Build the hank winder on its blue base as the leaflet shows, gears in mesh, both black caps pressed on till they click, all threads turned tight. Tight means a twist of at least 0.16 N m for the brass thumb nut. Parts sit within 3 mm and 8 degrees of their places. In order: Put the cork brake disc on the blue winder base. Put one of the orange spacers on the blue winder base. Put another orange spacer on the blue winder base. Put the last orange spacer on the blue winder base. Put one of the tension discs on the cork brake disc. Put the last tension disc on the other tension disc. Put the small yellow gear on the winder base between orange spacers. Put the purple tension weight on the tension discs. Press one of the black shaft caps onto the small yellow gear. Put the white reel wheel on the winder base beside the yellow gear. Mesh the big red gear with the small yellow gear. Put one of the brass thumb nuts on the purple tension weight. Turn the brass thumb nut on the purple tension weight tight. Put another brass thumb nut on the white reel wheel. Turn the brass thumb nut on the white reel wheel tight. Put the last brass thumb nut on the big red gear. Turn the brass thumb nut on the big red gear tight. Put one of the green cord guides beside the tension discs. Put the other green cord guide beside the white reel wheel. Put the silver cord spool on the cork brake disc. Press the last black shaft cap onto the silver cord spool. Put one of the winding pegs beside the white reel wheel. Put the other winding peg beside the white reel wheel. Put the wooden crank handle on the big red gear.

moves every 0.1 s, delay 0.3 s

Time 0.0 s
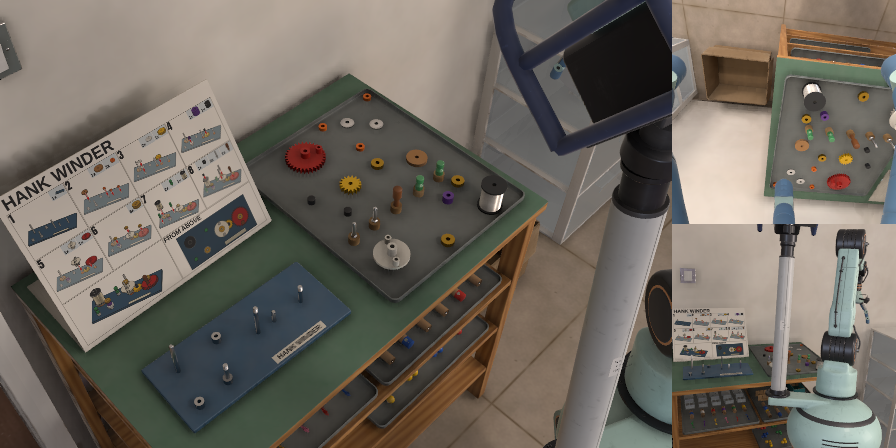C550 R606717507500600501407500463142t500418647i571541647m429541647e613630423

hold
B504499505
B515498518
B530497535
B544496551
B553495561
B557495566
B556495565
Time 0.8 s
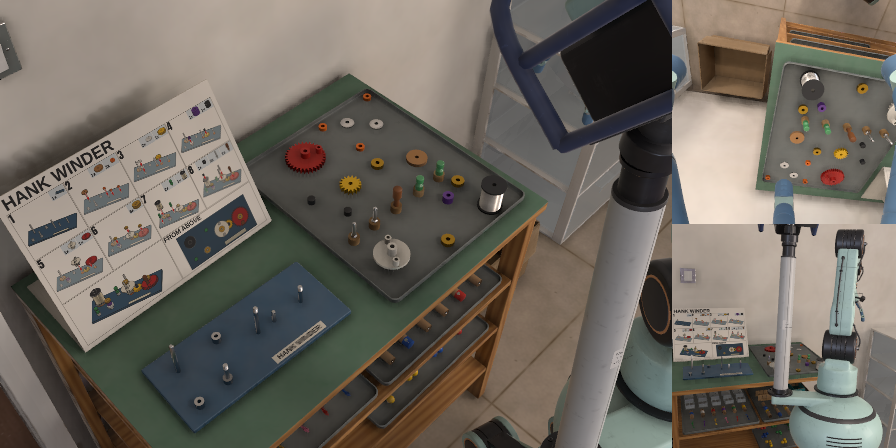C550 R597717513500600501410500456142t500418647i571541647m429541647e611630429

B551496560
B540497548
B527497533
B512498516
hold
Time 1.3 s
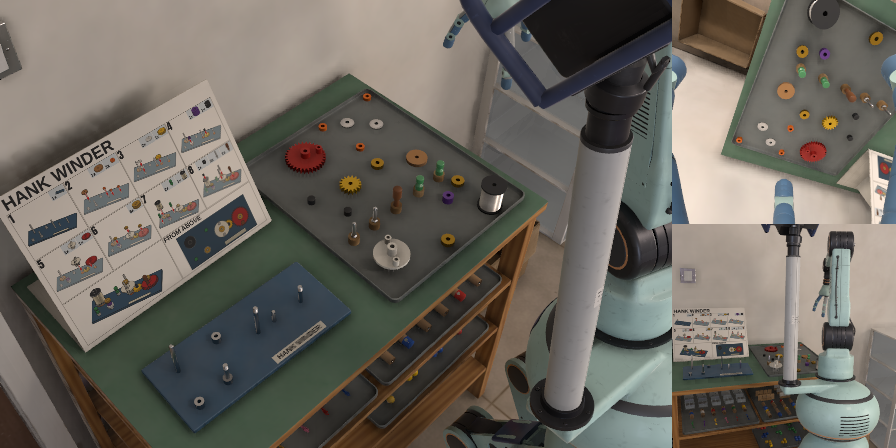C550 R562717535500600500423500436142t500418647i571541647m429541647e596630455

hold
hold
hold
hold
hold
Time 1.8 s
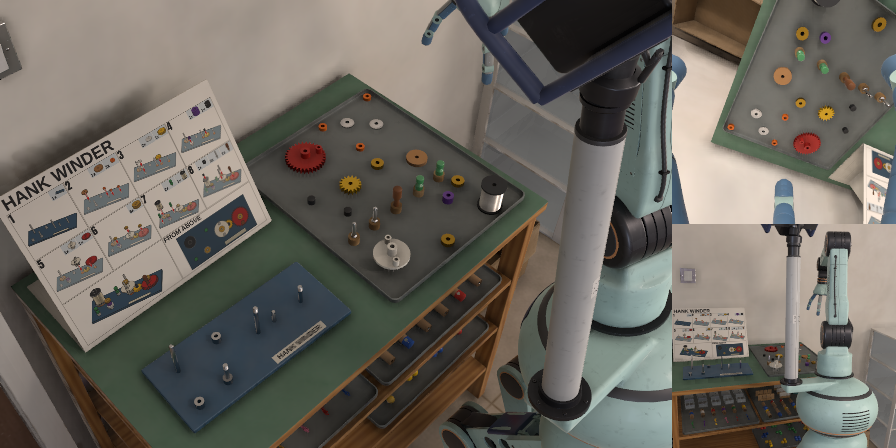C550 R556717536500600501426500433142t500418647i571541647m429541647e591630460

hold
hold
hold
hold
hold
hold
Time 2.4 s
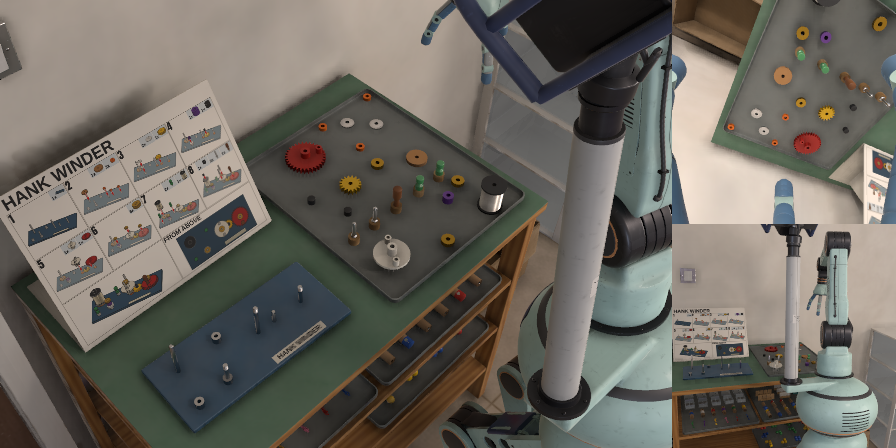C550 R556717536500600500426500433142t500418647i571541647m429541647e591630460

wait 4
R500494500t500509500i492495500m508495500
R500490500t500512500i490494500m510494500
R499492500500501500500t500511500i491495500m509495500
R497497501500503500500t500508499i491495499m509495499
R495499503500504500500t500506500i491495500m509495500
R494500503500505500500t500505500i491495500m509495500
R493501503500506500500t500506500i490494500m510494500
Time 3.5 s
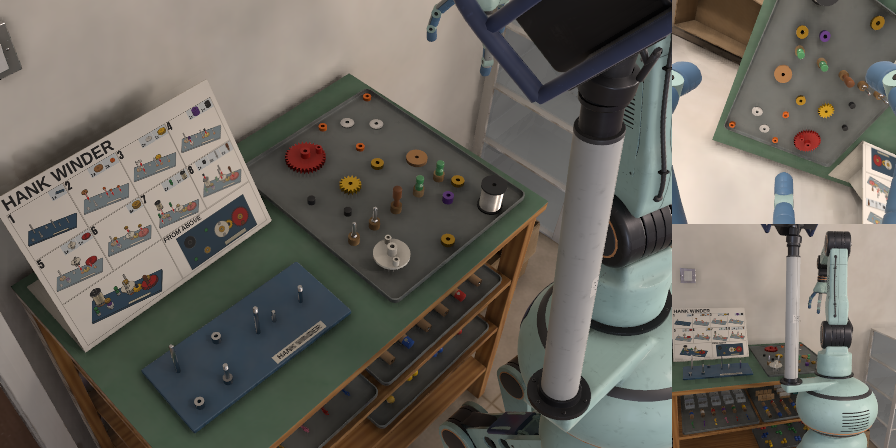C550 R555714536500600501425500433125t500429647i561535647m439535647e591629460

R493501503500506500500t500507500i490494500m510494500
R493500503500505500500t500508500i490494500m510494500
R493499503500505500500t500508500i490494498m510494498
R493500503500506500500t500508500i490494494m510494494
R493501503500506500500t500508500i490494490m510494490
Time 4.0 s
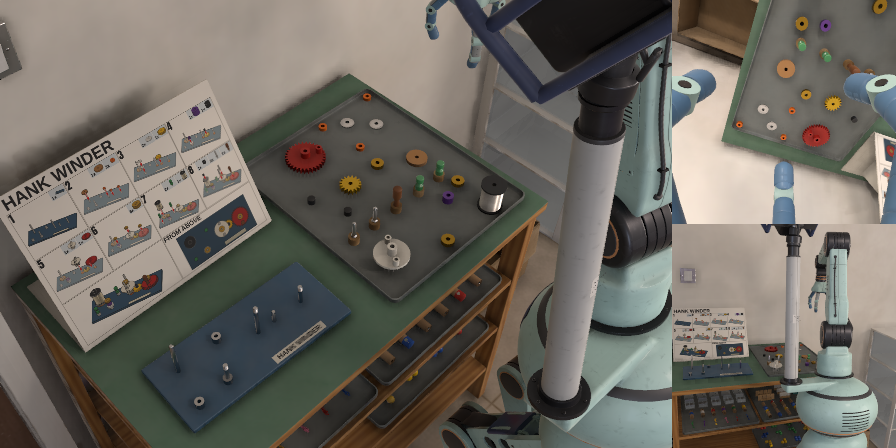C550 R552714538500600501420500440100t500438647i549528647m451528647e590630462

R494503503500506500500t500508500i495497494m505497494
R494507503500506500500t500512494i496498494m504498494
R493518503500505500500t500512491i497498495m503498495
R493531503500505500500t500511488
R493539503500506500500t500509497i493496497m507496497
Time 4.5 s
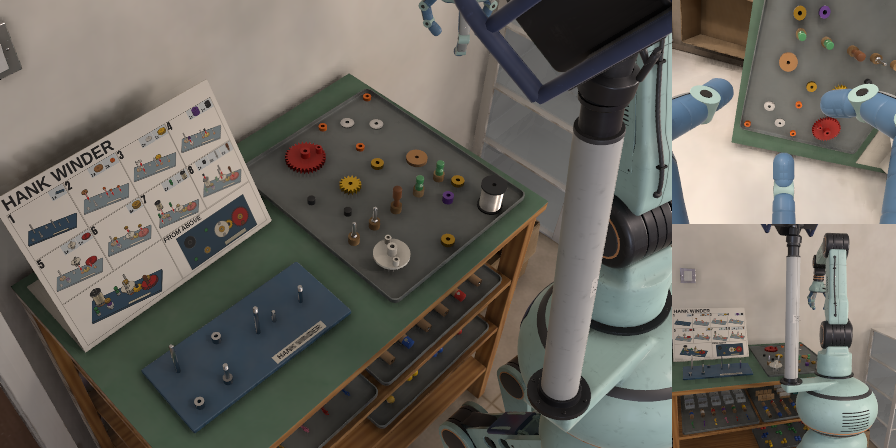C550 R548715539500600501414500450065t500452647i532518638m468518638e588631464

R493543503500506500500t500499502i499500500m501500500
R493544503500506501500t500500499
R494544503500506501500
R494544503500505500500
R493544503501505500500
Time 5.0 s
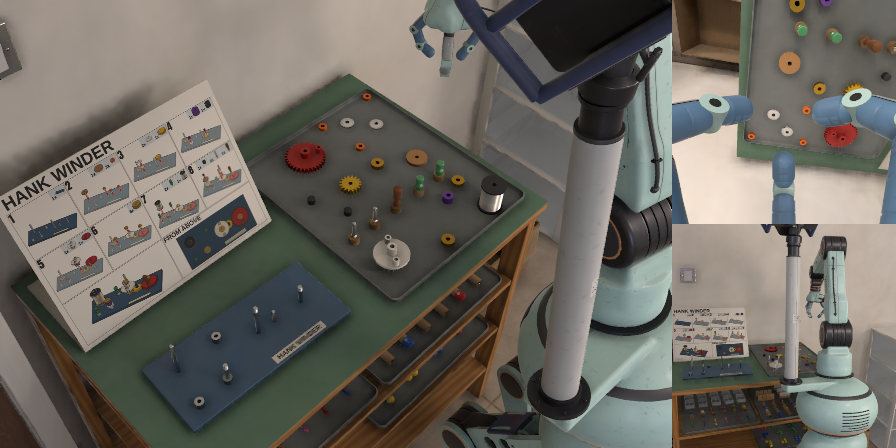C550 R545731541501600500409501459046t500467638i526515633m474515633e584634471

R493544502501506500500t500501499
R493544502500506500500i501500500m499500500
R493544503500506500500
R494543503501505501500
R495543502501504501500
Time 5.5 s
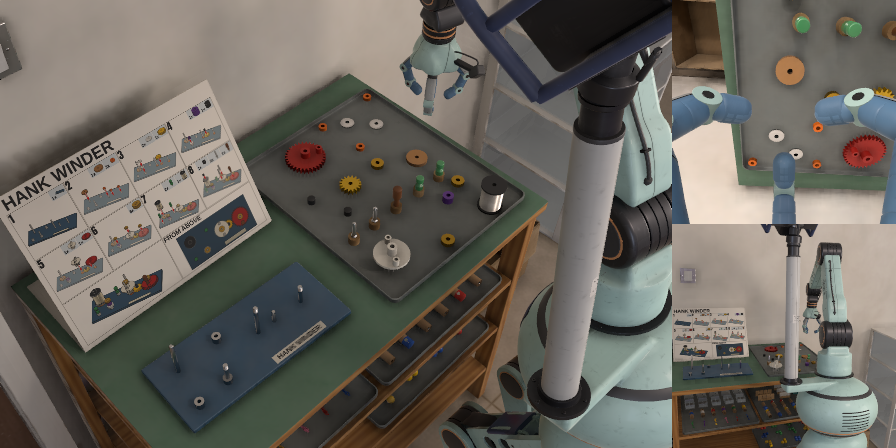C550 R541755542500600500405500469049t500467635i528516634m472516634e577641482

R496540502500503500500
R498530501500502500500
R499520500
R500510500
hold
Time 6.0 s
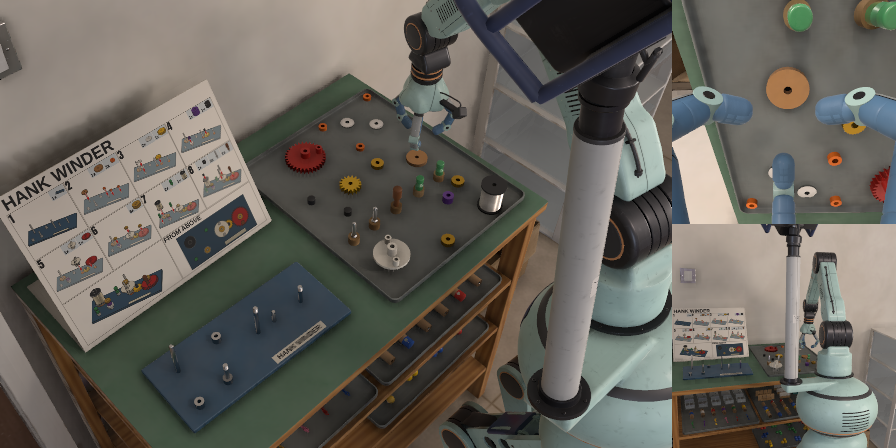C550 R538777543500600500403500477050t500467634i529516634m471516634e569652494

hold
hold
R500501499
R501503499
R501505498
R501505498
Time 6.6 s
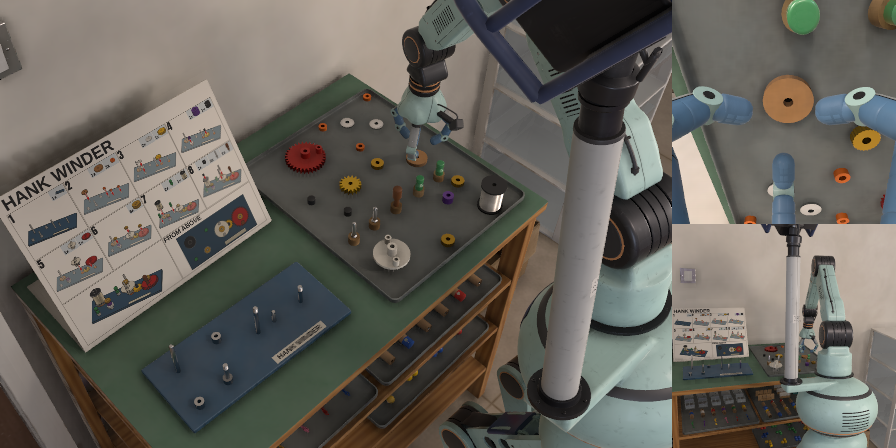C550 R538784544500600500402500478050t500467634i529516634m471516634e567655496

R501505498
R501506499
R500506500
R500506501
R500506500
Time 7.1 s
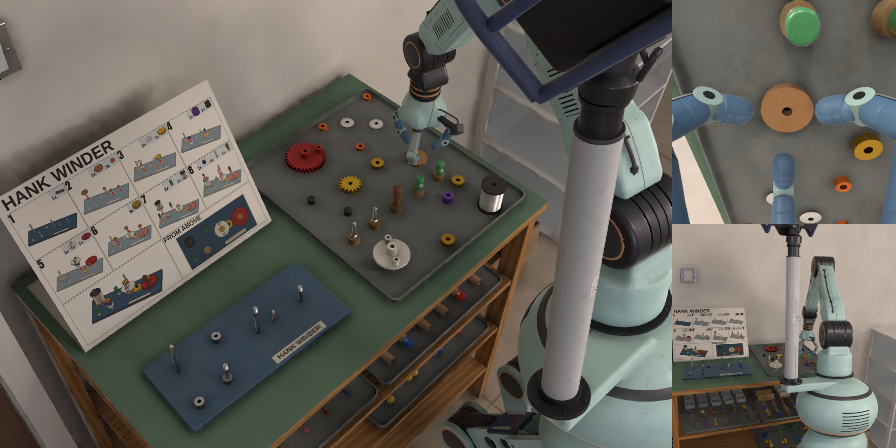C550 R538786543500600500402500478050t500467634i529516634m471516634e567656497

R500506500
R500505500
R500505500
R500506500
R500506500
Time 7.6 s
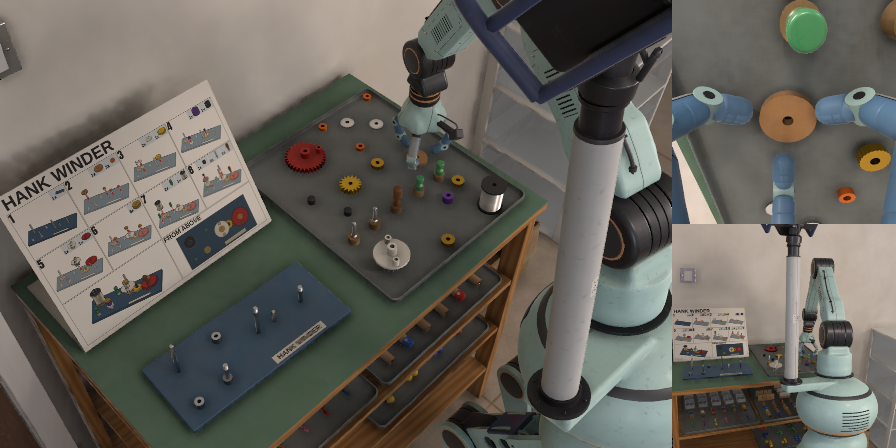C550 R538790543500600500402500478050t500467634i529516634m471516634e566658498

R500505500
R500506500
R500506500
R500500500
hold
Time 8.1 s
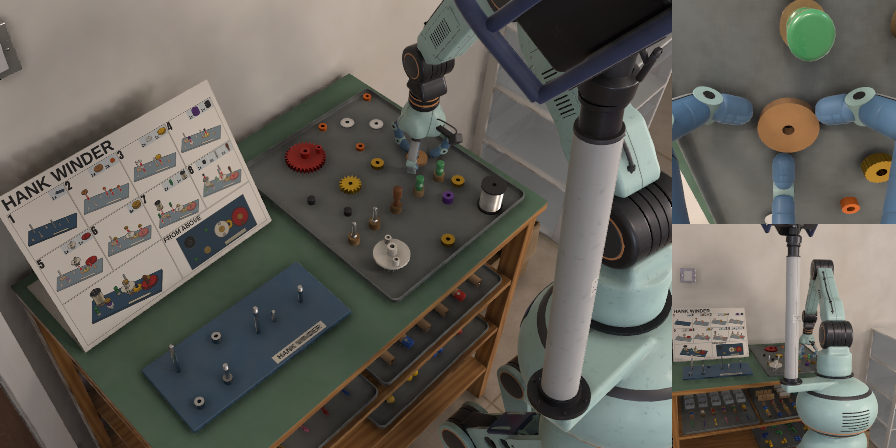C550 R538793543500600500402500478050t500467634i529516634m471516634e565659500

hold
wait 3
Rt500503499i497499499m503499499
Rt500504499i495498499m505498499
Ri496498499
Rt500502499i496498499m505497499
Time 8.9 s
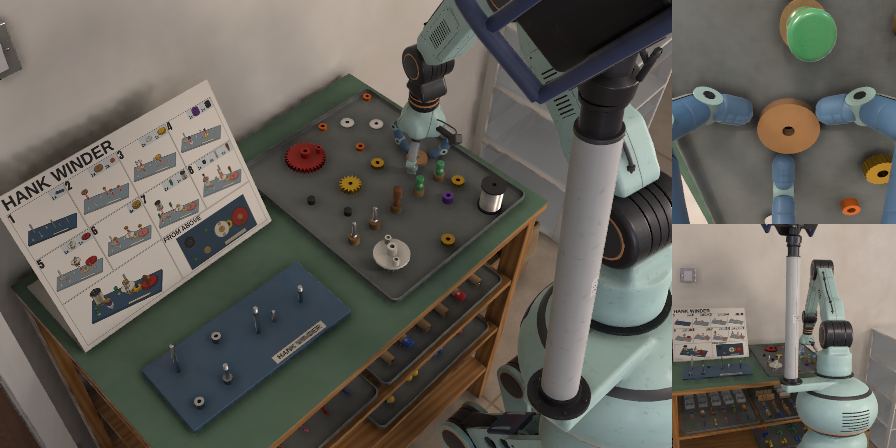C550 R538793543500600500402500478050t500467634i529516634m471516634e565660500

Ri495497499m505497499
hold
Rt500503499i499499499m501499499
Rt500506498i497498498m503498498
Rt500508497i495497496m506496496
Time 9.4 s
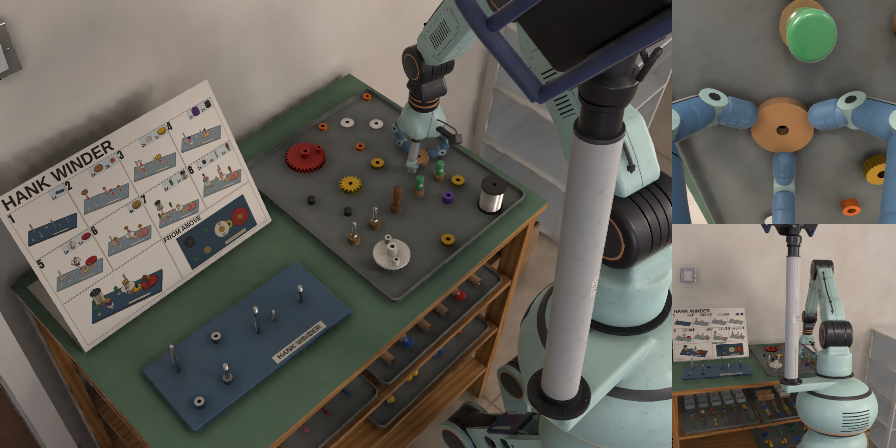C550 R538793543500600500402500478039t500471633i523513633m477513633e565660500

Ri493496496
R500499499
R500493499i494495497
R499484498500501500500
R493471491500503500500
R484459482500505500500
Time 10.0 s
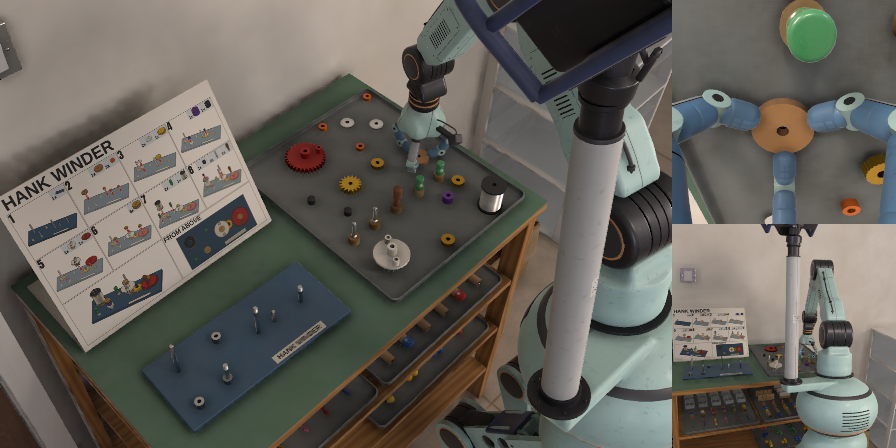C550 R538793543500600500402500478037t500473632i522514632m478513632e565660500

R474454470500508500500
R466456460500511500500
R460467454500512500500
R459481452499512500500
R459492452499513500500
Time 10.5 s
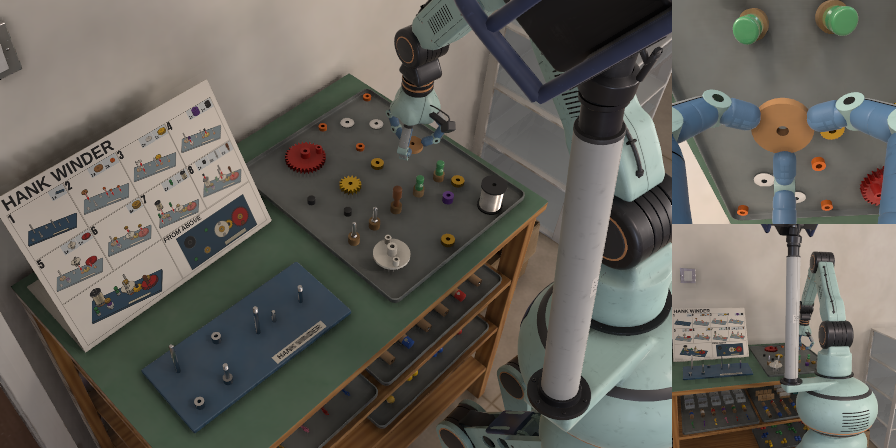C550 R532776535500600500401500486037t500473632i522514632m478513632e567649488

R459498453499513500500
R458500453499513500500
R458501452499513500500
R458501451499513500500
R459501453500512501500
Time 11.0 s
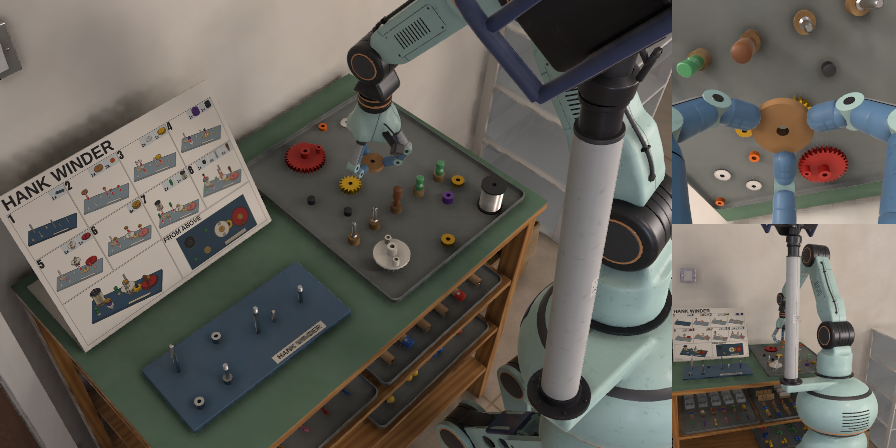C550 R511766510500600501400500509037t500473632i522514632m478513632e563643474

R459501452500512501500
R459501452499513501500
R458501452499513501500
R458501452499513500500
R458501452500513501500
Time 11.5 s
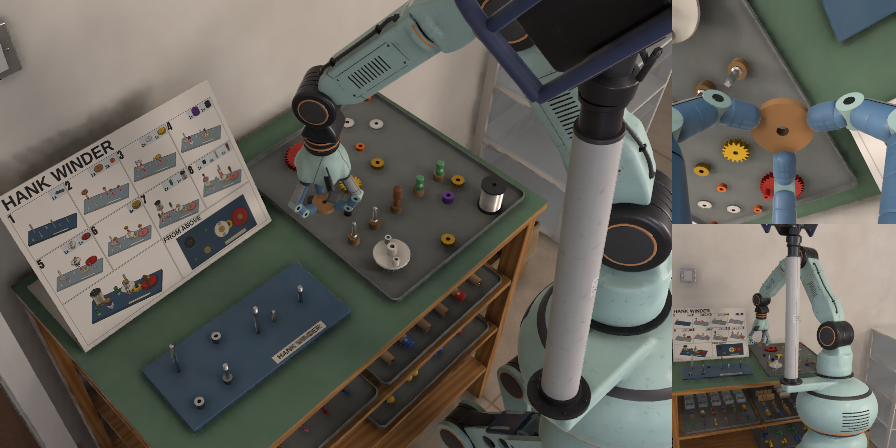C550 R489766483501600501405500532037t500473632i522514632m478513632e552647465

R458501452500513501500
R459500453499512501500
R459500453499512501500
R459501452500512501500
R459501453500512501500
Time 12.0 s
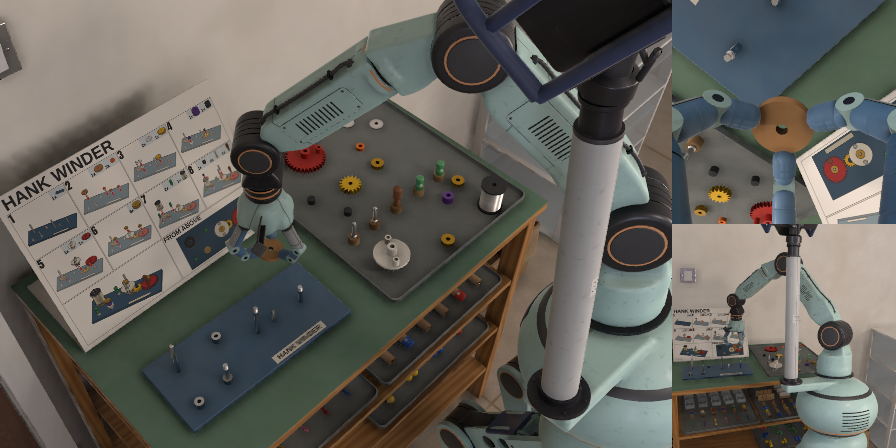C550 R466766457501600501416500555036t500473633i522513632m478513632e539655454

R459501452500513501500
R460500454500513500500
R465500460500511501500
R473501469500508501500
R484504482499504501500
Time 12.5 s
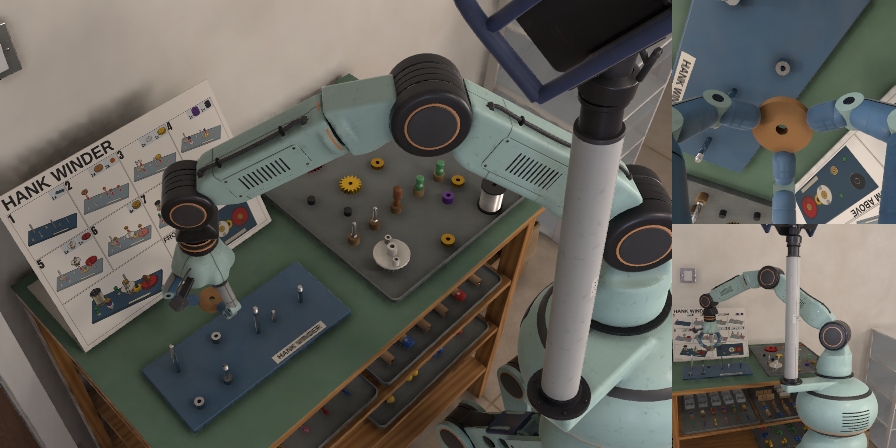C550 R445766431500600500431500573036t500473633i522513632m478513632e525671441

R493507492499502501500
R498506498
hold
Rt500507496i495495497m506496497
hold
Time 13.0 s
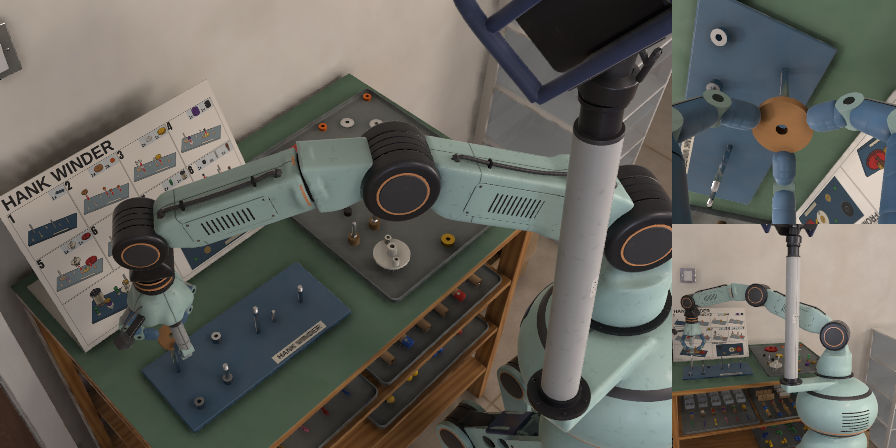C550 R433768416500600500441500581036t500473633i522513632m478513632e517689432

hold
R499501500499500499500
R498502499497500497500
R498503498496500497500
R498504498496500497500
R499504498
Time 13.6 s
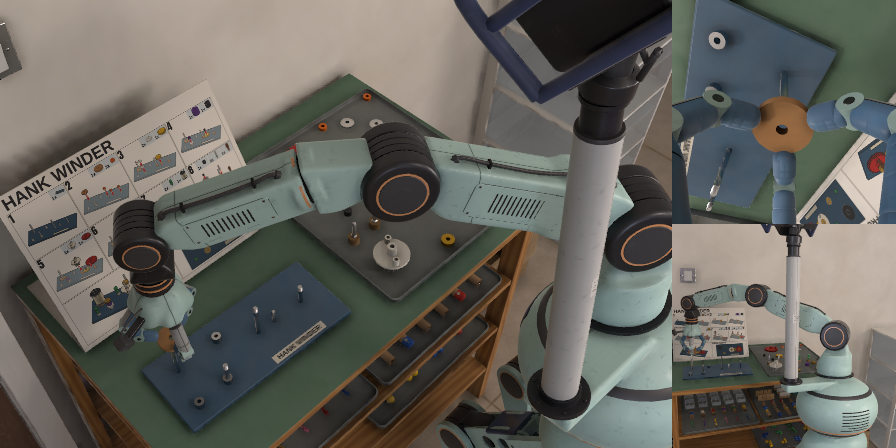C550 R433768416500600499441501581036t500473633i522513632m478513632e517689432

R499504499499500499500
R500504499499500499500
R500504500
R499503500
R500504500
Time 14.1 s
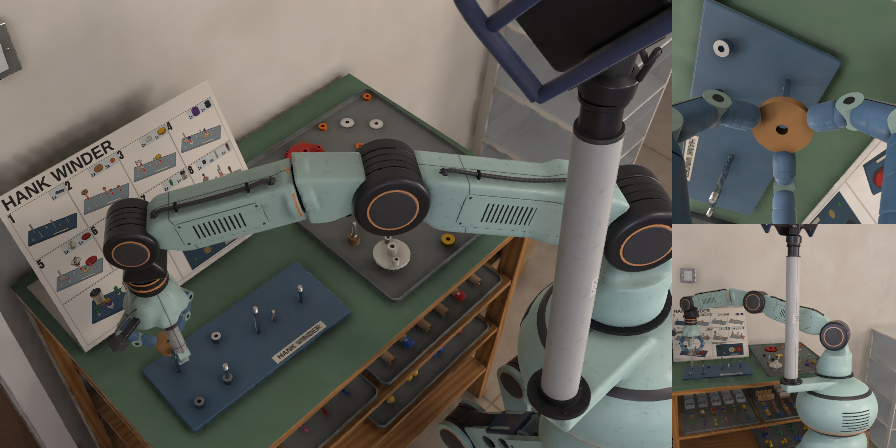C550 R432770415505600494441507581036t500473633i522513632m478513632e514697432

R500504500
R499499500
hold
R500498500
hold
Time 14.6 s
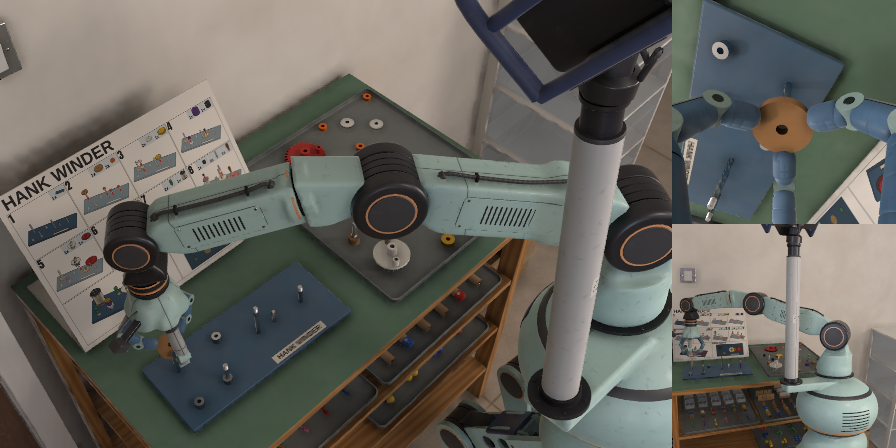C550 R432772415505600494442508581037t500473632i522513632m478513632e514698432

hold
hold
R500497500
R500494500
R500494500
hold
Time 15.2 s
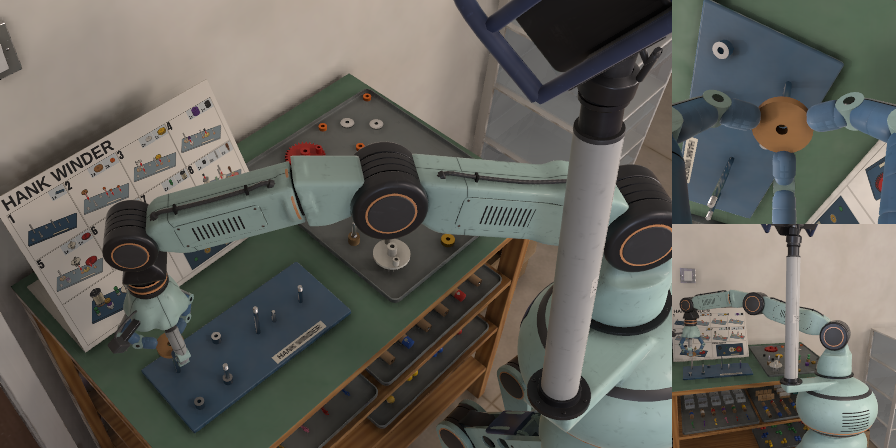C550 R432771415505600494442508581037t500473632i522513632m478513632e514698432

hold
hold
R500501500
R500502500
R500502500
R500502500
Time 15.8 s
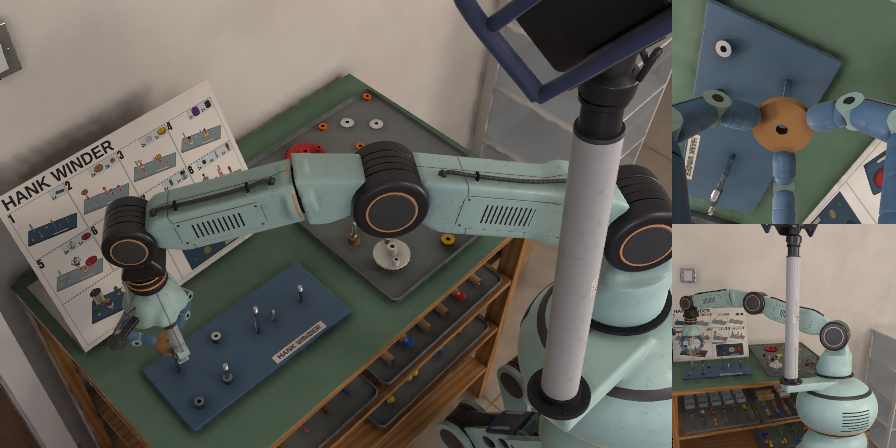C550 R432770415505600494442508581037t500473632i522513632m478513632e514697432

R500503500
R500504500
R500504500
R500504500
R500504500
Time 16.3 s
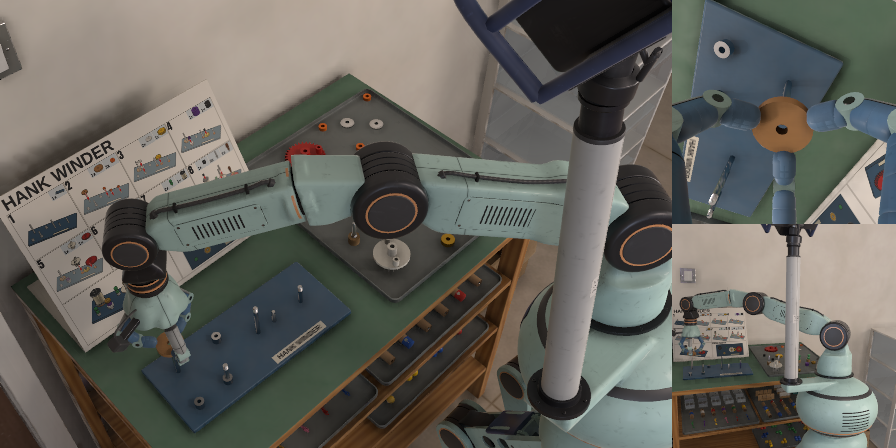C550 R432771415505600494442508581037t500473632i522513632m478513632e514698432

R500504500
R500503500
hold
hold
Rm505496498
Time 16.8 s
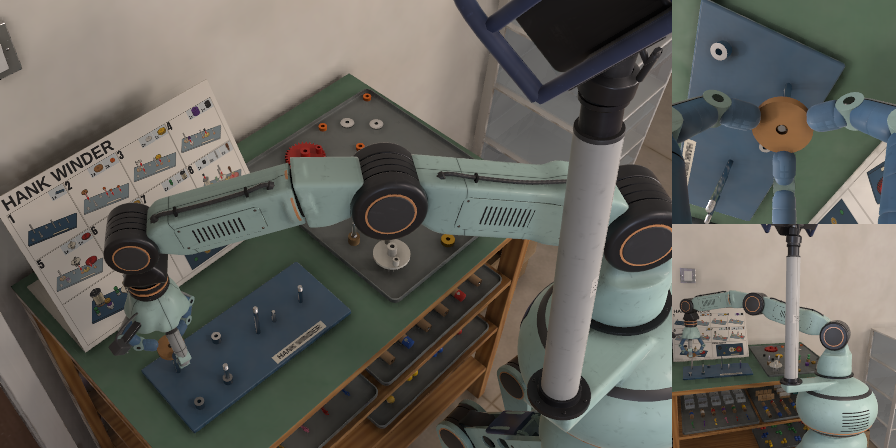C550 R432773415505600494442508581037t500473632i522513632m478513632e514698432

hold
R500503500
R500508500
R500515500
R500523500
R500527500
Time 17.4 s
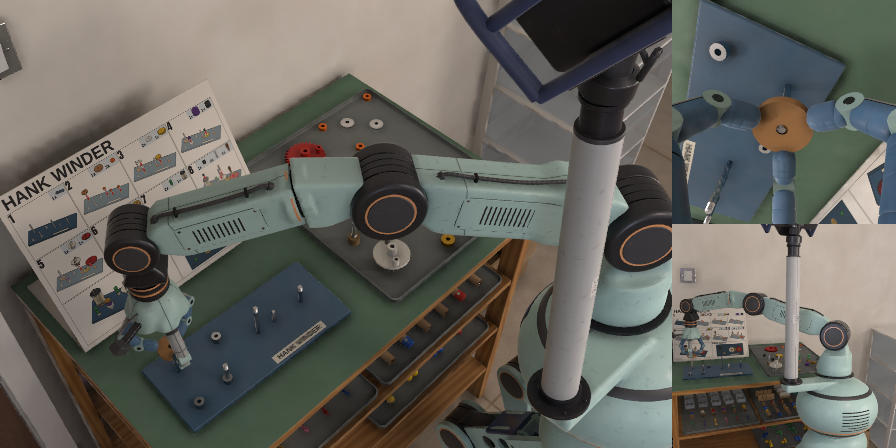C550 R432773415505600494442508581036t500473632i522513632m478513632e514699432

R500528500
R500525500
R500519500
R500510500
R500504500i496494498
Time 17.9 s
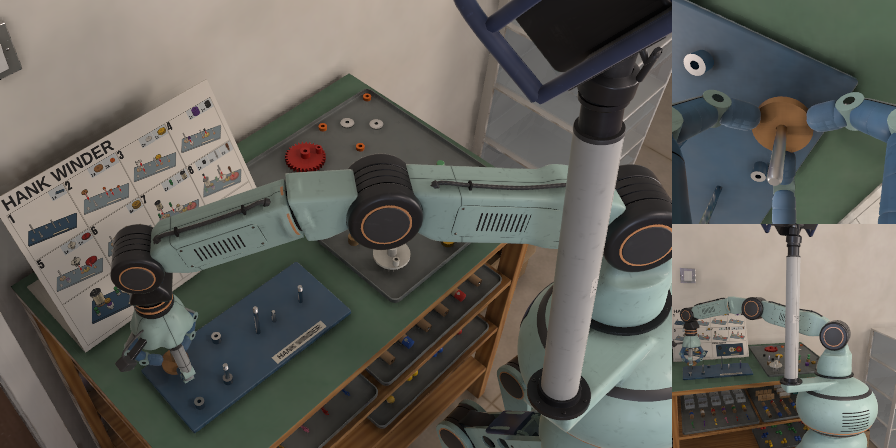C550 R432784415505600494442508581036t500473632i522513632m478513632e513704432

hold
hold
Rt500504498i498497499m503498499
R500500500t500500501i499500500m500500501
R500499500t500498500i502501500m498501500
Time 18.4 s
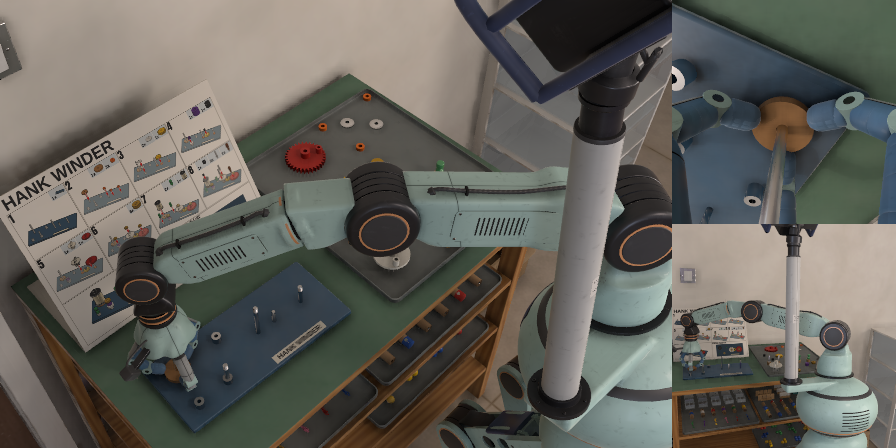C550 R432791415505600494442508581036t500473632i523513632m478513632e512707432

R500497500t500495500i504502500m496502500
R500490501t500493502i507504502m493504502
R501481503t500495502i505503502m494503502
R507469512500499500500
R514461524501498500500
R523467539501497500500
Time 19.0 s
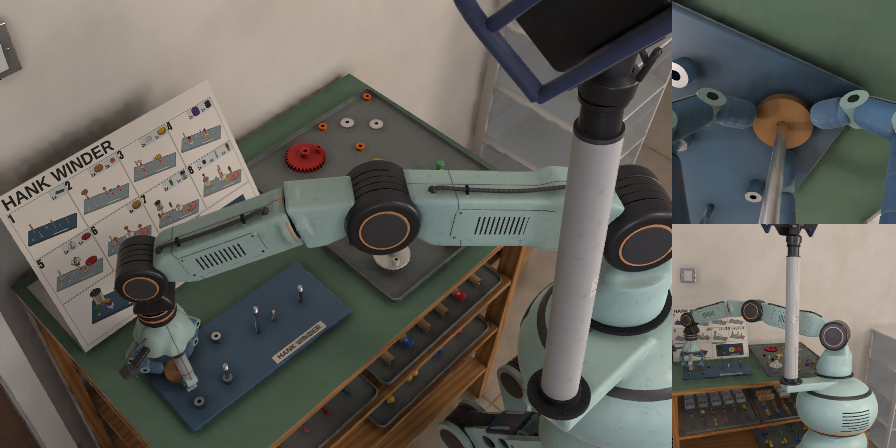C550 R432790415505600494442508581042t500470632i525515633m476515633e513706432

R529480549500496500500
R532491555500495500500
R533497555501495500500
R533499555501496500500
R533500557501496500500
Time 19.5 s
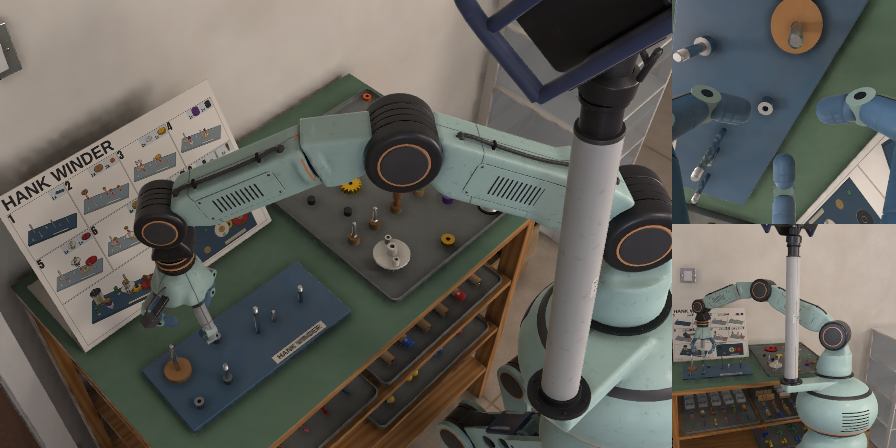C550 R441773431504600494438507578052t500466634i529517635m471517635e520681442

R533500556501495500500
R533500556501495500500
R532500555501496500500
R533500556501496500500
R533500556501495500500
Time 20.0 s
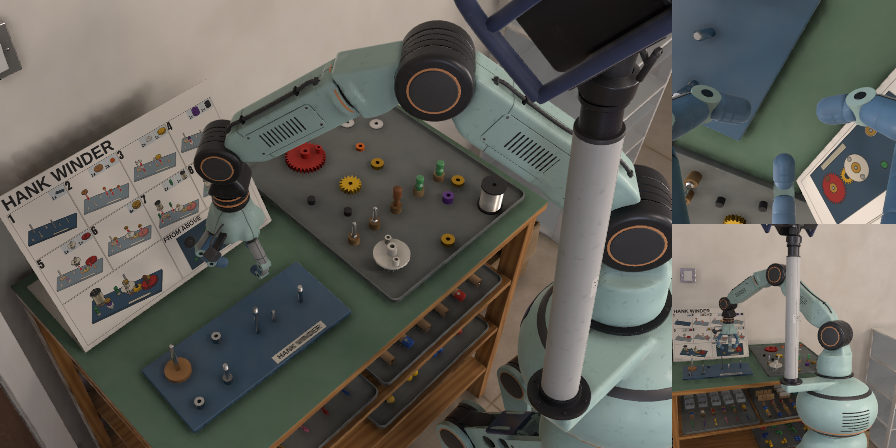C550 R459773462503600496431505572052t500466634i529517635m471517635e531666458

R533499556501495500500
R533500556501496501500
R533500556501496501500
R533500556501495500500
R532500556501495500500
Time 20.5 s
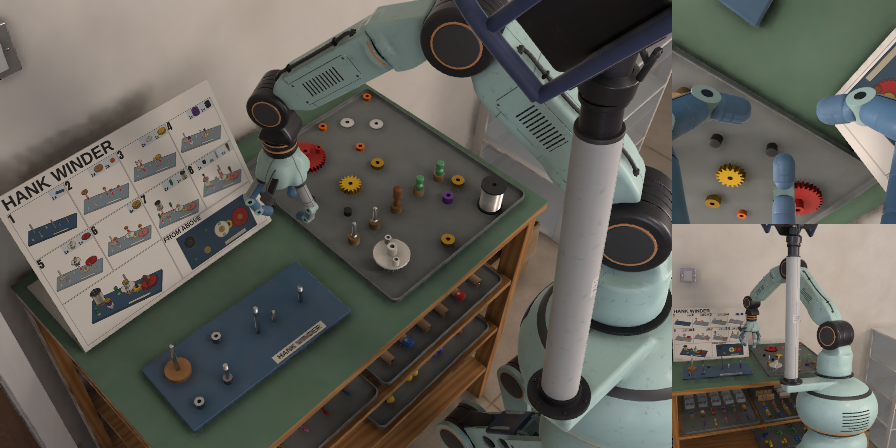C550 R476773492503600497425504566052t500466634i529517635m471517635e541659471

R532500557501496500500
R532501556501496500500
R533505556502495501500
R531512553502496501500
R526523544501497500500
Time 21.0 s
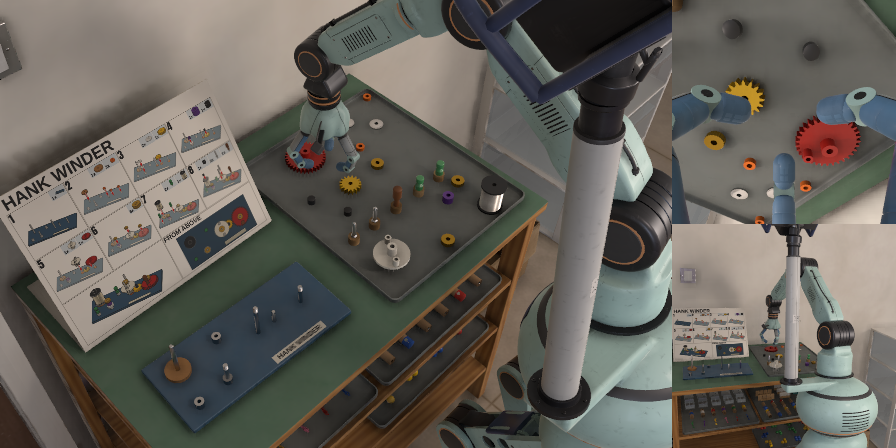C550 R493773523501600498420502560052t500466634i529517635m471517635e550659484

R519532533501497500500
R510530519
R504521507
R501510501
hold
